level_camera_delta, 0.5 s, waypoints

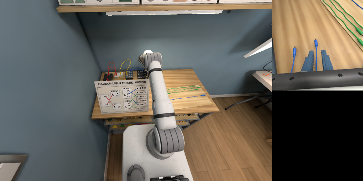R 208 685 731, 66 73 -17, -25 1 -97, 19. Base. Camera 772, 0 80 59, 100 0 0

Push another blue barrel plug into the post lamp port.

R520529503497497487500 B500500500
